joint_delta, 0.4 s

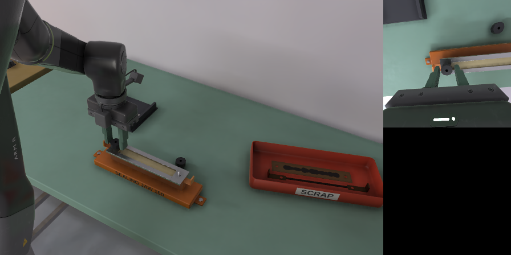R joints 33 28 97 0 54 -156, 379 -286 80, 0 0 -100, -84 -54 0, 35. Torso joints 373. Camera -251 -117 666, 66 -40 -64, -48 -88 6

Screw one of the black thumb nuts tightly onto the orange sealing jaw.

R500501499500500493481
